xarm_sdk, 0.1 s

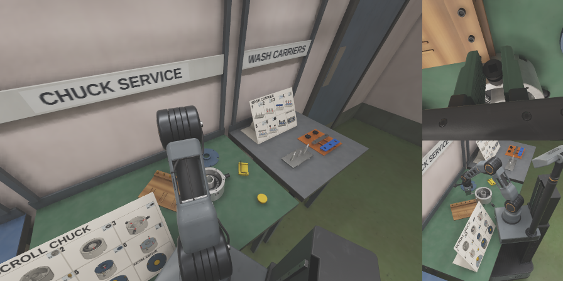R 391 -311 111, 0 0 -100, 16 -99 0, 21. Base. Head -59 41. Camera -17 93 765, 39 -65 -65, -86 -51 0
arm.set_servo_cartesian([390.6, -310.7, 111.2, 179.8, 0.2, 9.0])
arm.set_gripper_position(190)
base.move(0.0, 0.0, 0.0)
head.move(-59.3, 40.8)

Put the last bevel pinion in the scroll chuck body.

arm.set_servo_cartesian([387.4, -317.3, 112.1, 179.8, 0.2, 6.0])
arm.set_gripper_position(1)
base.move(-0.1, 0.0, 0.0)
